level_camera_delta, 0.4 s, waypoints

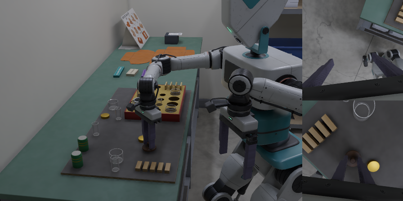R -34 762 1253, 0 100 0, -54 0 84, 32. L 231 613 886, 0 100 0, -31 0 95, 128. Base. Camera 802, -1 41 91, 100 3 0

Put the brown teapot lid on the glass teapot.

R500500500500500500478 L500500500 B500500500
